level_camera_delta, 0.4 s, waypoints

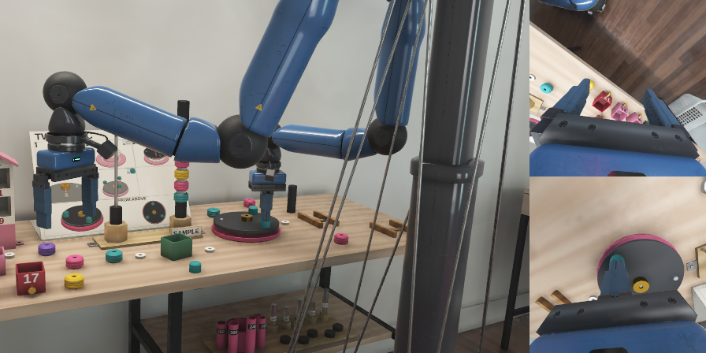R 27 445 1563, 0 100 0, -97 0 -24, 0. L -346 315 1033, 0 100 0, -51 0 -86, 94. Base. Camera 1273, 1 21 98, 100 -6 0

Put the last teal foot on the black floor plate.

R474488450500490500515 L500500500
